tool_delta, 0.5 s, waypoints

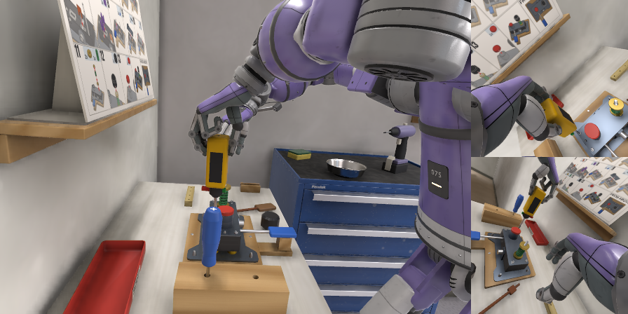R 4 209 852, -13 98 -16, -61 -21 -76, 60, tips 15 9 124, 24 84 126, 6 84 125, -10 40 66. L -26 143 580, 4 100 -1, 99 -4 -13, 35, tips 18 -20 125, 25 -70 126, 7 -70 125, -10 -43 56. Base. Camera 403, 2 26 96, 100 -9 0

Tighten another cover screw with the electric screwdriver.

R500500500500500500499t500500500i500500500m500500500r500500501 L504498473500500500484t505455481i497523493m499520491r500500500 B500500500
